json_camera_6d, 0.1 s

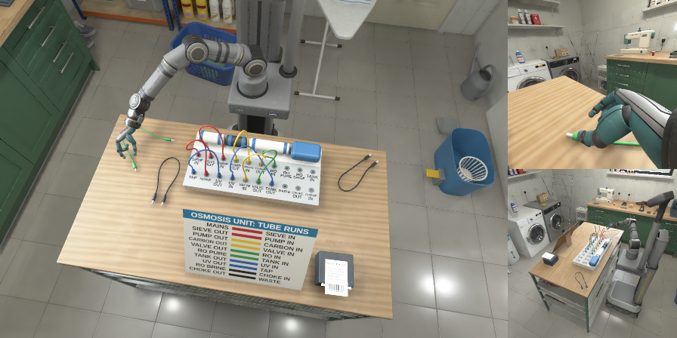R -512 -59 1288, 24 94 25, -94 29 -17, 17, tips 12 19 104, 13 61 105, 5 36 62. Base. Camera 1191, 2 -45 -89
{"arm": {"position": [-0.512, -0.059, 1.288], "rotation": [0.238, 0.196, -0.951, -0.940, 0.293, -0.175], "gripper": 0.017, "thumb": [0.012, 0.019, 0.104], "index": [0.013, 0.061, 0.105], "middle": [0.005, 0.036, 0.062]}, "base": [0.000, 0.000, 0.000]}

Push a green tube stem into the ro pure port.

{"arm": {"position": [-0.512, -0.046, 1.303], "rotation": [0.273, 0.182, -0.945, -0.914, 0.355, -0.196], "gripper": 0.017, "thumb": [0.012, 0.018, 0.104], "index": [0.013, 0.061, 0.105], "middle": [0.005, 0.037, 0.062]}, "base": [0.000, 0.000, 0.000]}
